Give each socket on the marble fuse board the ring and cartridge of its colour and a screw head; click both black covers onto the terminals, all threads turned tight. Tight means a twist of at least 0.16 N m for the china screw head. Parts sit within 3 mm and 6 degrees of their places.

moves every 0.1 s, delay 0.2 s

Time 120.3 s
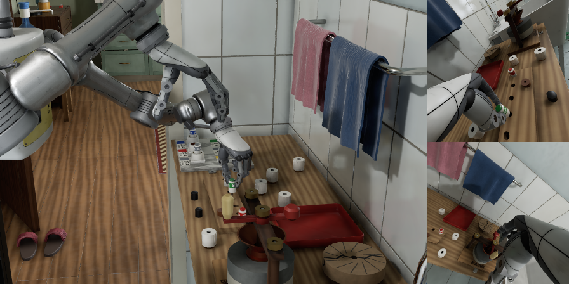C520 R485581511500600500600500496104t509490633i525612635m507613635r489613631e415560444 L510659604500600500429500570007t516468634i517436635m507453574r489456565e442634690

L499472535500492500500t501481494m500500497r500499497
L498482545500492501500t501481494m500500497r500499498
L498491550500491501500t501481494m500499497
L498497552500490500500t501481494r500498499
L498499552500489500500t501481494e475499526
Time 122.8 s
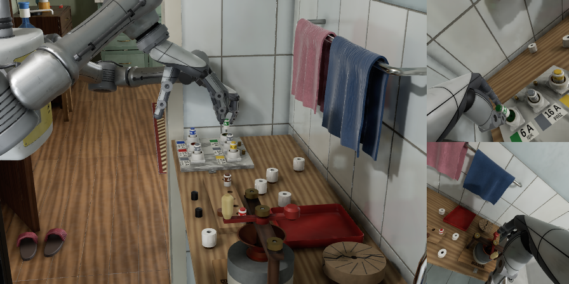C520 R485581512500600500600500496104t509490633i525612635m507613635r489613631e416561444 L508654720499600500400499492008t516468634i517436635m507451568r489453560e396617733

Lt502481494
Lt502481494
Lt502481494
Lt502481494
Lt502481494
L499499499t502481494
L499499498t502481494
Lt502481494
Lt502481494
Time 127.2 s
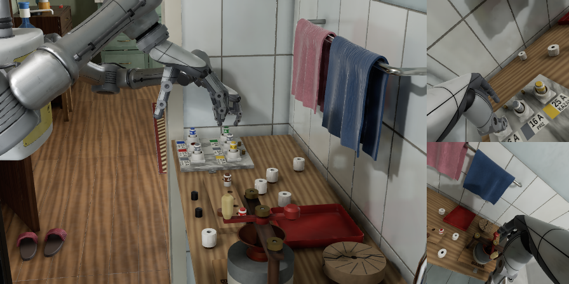C520 R485581512500600500600500496104t509490633i525612635m507613635r489613631e416561444 L509651705500600501400500499023t514476634i516422635m507453580r489456571e401619731

L502499446500509500500
L502499445499510500500
L502499445499511500500
L501499445499511500500
L501499445500511500500
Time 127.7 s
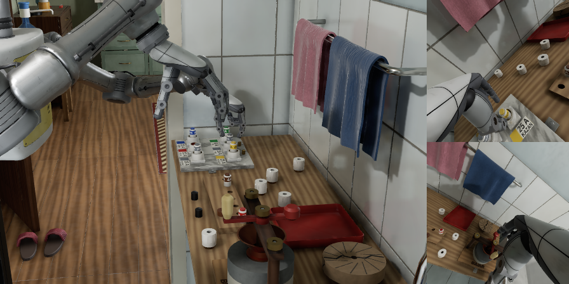C520 R485581512500600500600500496104t509490633i525612635m507613635r489613631e416561444 L510651675500600500401500516023t514476634i516422635m507453580r489456571e412625723

L502499445500511500500
L502499446499511500500
L502499446499512499500
L502499446499512499500
L502498446499511500500
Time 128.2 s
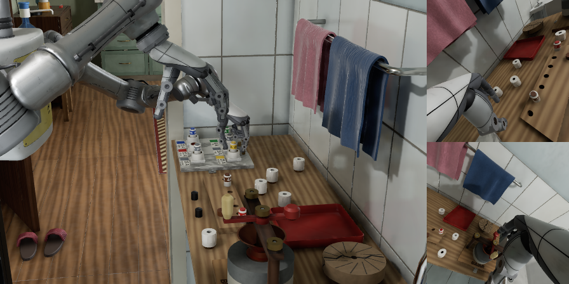C520 R485581511500600500600500496104t509490633i525612635m507613635r489613631e416561444 L512651644500600501407499536023t514476634i516422635m507453580r489456571e427630710

L502498446499510500500
L502499446500510500500
L502499446500511500500
L502499446499510499500
L501499446499509499500
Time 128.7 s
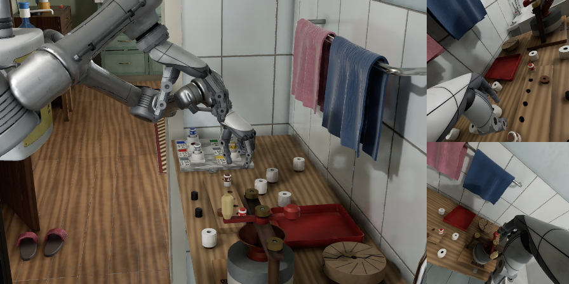C520 R485581511500600500600500496104t509490633i525612635m507613635r489613631e416561444 L513651614500600501416499555023t514476634i516422635m507453580r489456571e442632693

L501499446499509500500
L502500448499508500500
L502504451499507499500
L501509459499506499500
L500514473499504500500
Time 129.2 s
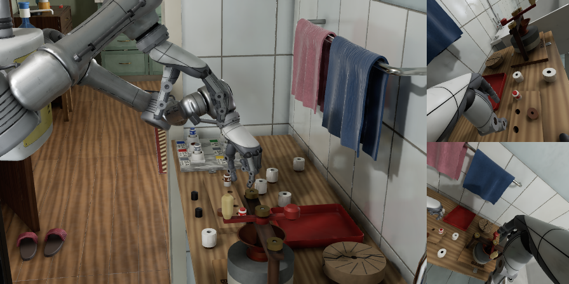C520 R485581511500600500600500496104t509490633i525612635m507613635r489613631e415561444 L515651584499600501428499569023t514476634i516422635m507453580r489456571e454630672

L500515486499503499500
L499513496
L499508501
L499503502
hold
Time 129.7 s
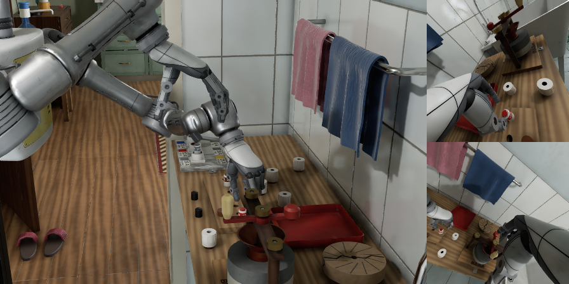C520 R485581511500600500600500496104t509490633i525612635m507613635r489613631e416561444 L516658570500600500433500574023t514476634i516422635m507453580r489456571e455632661

hold
hold
hold
L499499503
hold
hold
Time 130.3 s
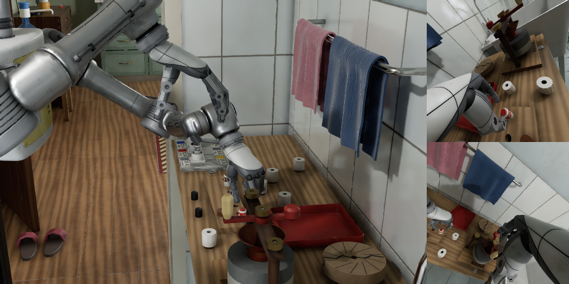C520 R485581511500600500600500496104t509490633i525612635m507613635r489613631e416561444 L516659570500600500433500574023t514476634i516422635m507453580r489456571e455633662

hold
L499505501t500498500i500503500
L499510501t501496500i500505500
L499512501i500505500
L499511501t501496500i500506500
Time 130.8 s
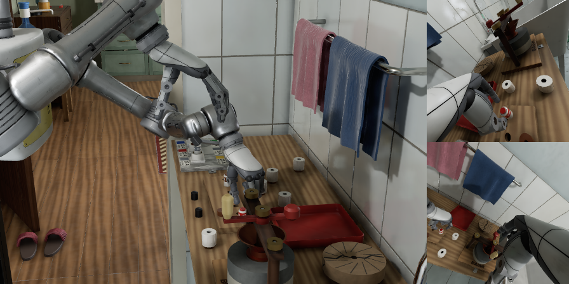C520 R485581511500600500600500496104t509490633i525612635m507613635r489613631e416561444 L516661570500600500433500574021t514475634i516423636m507453580r489456571e454633662

L499508501i500506500
L499504501t500497501i500506500
Lt500497501i500506500
Lt501496500i501506500
Lt501494500i501506500
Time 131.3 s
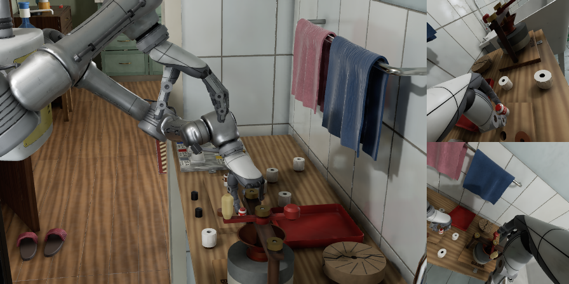C520 R485581511500600500600500496104t509490633i525612635m507613635r489613631e416561444 L516666570500600500433500574011t515470634i517432636m507453580r489456571e453635662

Lt501494498i501505498
Lt501487496i501512495m500500498r500500497
Lt502480493i503519492m500500496
Lt502479493i503520492r500500497
L499493500t502479494m500500497r500500497
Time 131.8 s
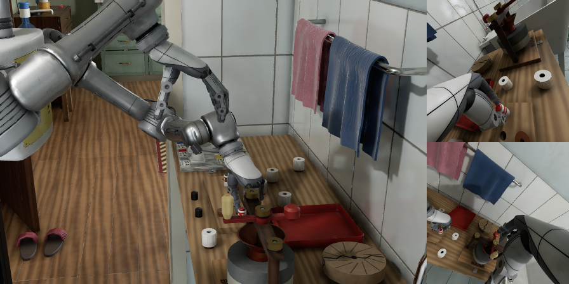C520 R485581511500600500600500496104t509490633i525612635m507613635r489613631e416561444 L516666570500600500433500574007t516468634i517436635m507453579r489456570e452635662

L499486501t502480494m500500497r500500497
L499477502500499500500t502480494m500500497r500500497
L498469504t502480494m500500497r500499497
L496464513500498501500t502480494m500500497r500499497
L494464523500497501500t502480494m500500497r500499497
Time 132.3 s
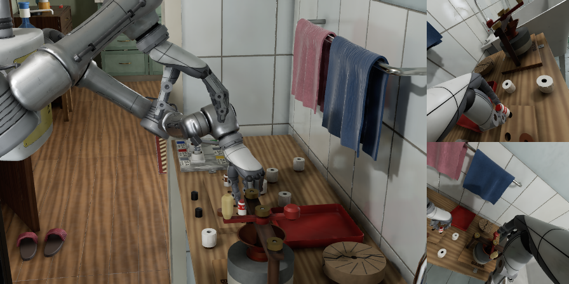C520 R485581511500600500600500496104t509490633i525612635m507613635r489613631e416561444 L516658571500600500432500574007t516467634i517436635m507452574r489456565e454633662

L490472534500497500500t502480494m500500497r500499497
L487482544500496500500t502480494m500500497
L485492550500496501500t502480494m500499497r500499499
L485498552500496501500t502480494
L485500552501496501500t502480494
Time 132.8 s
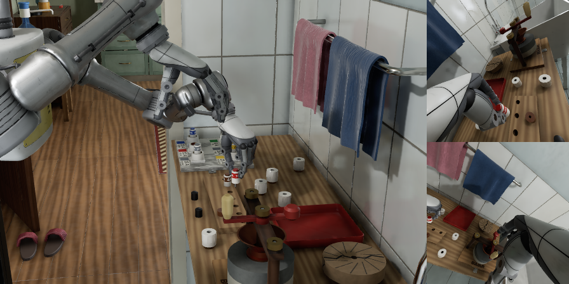C520 R485581511500600500600500496104t509490633i525612635m507613635r489613631e416561444 L511644587501600499428501569007t516467634i517436635m507452569r489454561e454629674

L485500552501495501500t502480494
L485500552500495500500t502480494
L485501553500495500500t502480494
L485501553501495501500t502480494
L485500552501495501500t502480494
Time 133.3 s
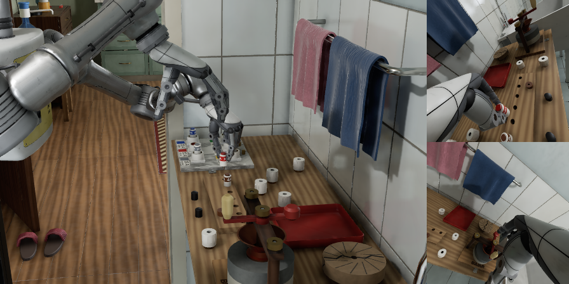C520 R485581511500600500600500496104t509490633i525612635m507613635r489613631e415561444 L503644615501600499422501563007t516467634i517436635m507451568r489454560e440630696

L485500551500495501500t502480494
L485500552500494500500t502480493
L485499551500495500500t502480493
L485499551501495501500t502480494
L485500551501495501500t502480494
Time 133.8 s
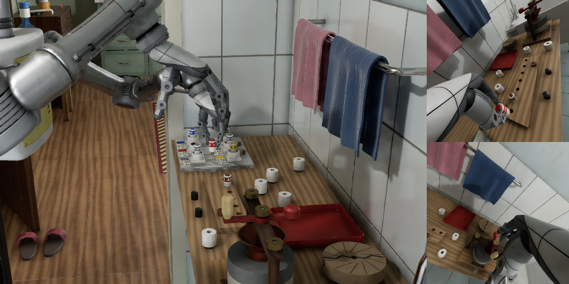C520 R485581511500600500600500496104t509490633i525612635m507613635r489613631e415561444 L495644644501600499416501555007t516467634i517436635m507451568r489454560e421627717

L485500551500495500500t502480494
L485499551500495500500t502480494e459485521
L485499550501496500500t502480494
L485501550501496500500t502480494
L486504549500496501500t502480494
